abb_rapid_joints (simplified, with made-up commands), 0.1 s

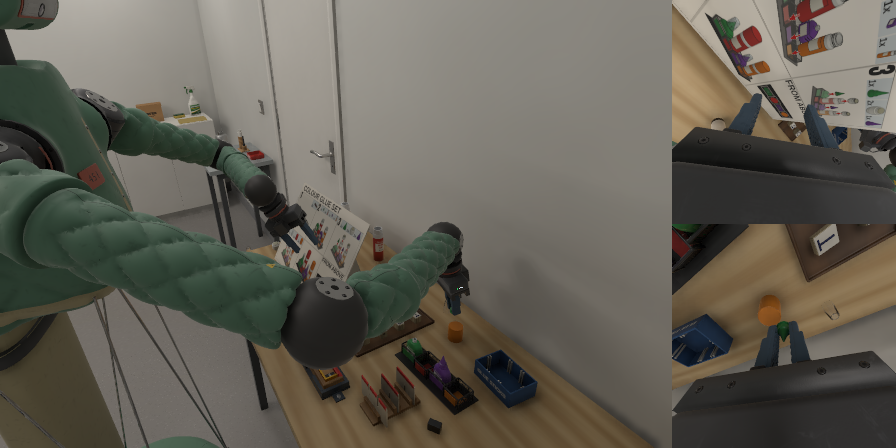R joints 70 29 -89 78 -114 69 -128, 921 -110 85, 19 3 -98, -2 100 2, 16. L joints 47 55 -73 137 -150 83 143, 582 168 181, 50 -7 -86, 77 -41 48, 60. Torso joints 810. Base. Camera 500 -892 756, 15 89 -44, 98 -20 -7
T_ROB_R: MoveAbsJ [70.0,28.6,-89.1,77.6,-114.1,69.4,-128.1], v10, fine, tool0;
T_ROB_R: g_MoveTo 15.6;
T_ROB_L: MoveAbsJ [46.7,54.5,-73.4,136.7,-149.8,82.9,142.9], v10, fine, tool0;
T_ROB_L: g_MoveTo 59.8;
Set_torso [810.2];
Set_base [0.0,0.0,0.0];

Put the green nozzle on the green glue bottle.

T_ROB_R: MoveAbsJ [71.9,34.8,-90.8,88.6,-114.3,70.4,-136.2], v500, fine, tool0;
T_ROB_R: g_MoveTo 13.9;
T_ROB_L: MoveAbsJ [46.7,54.6,-73.4,136.6,-149.8,82.8,142.8], v10, fine, tool0;
